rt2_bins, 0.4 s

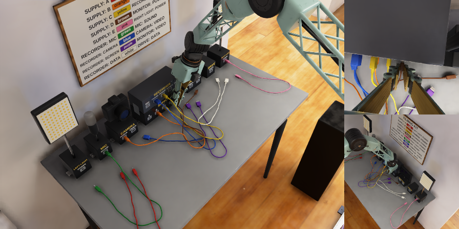R 998 -49 57, 17 24 -96, 0 -97 -24, 12. Base. Camera 211 726 1168, 49 -46 -74, -72 -69 -4

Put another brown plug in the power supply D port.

0 136 128 128 128 128 128 255 128 128 128
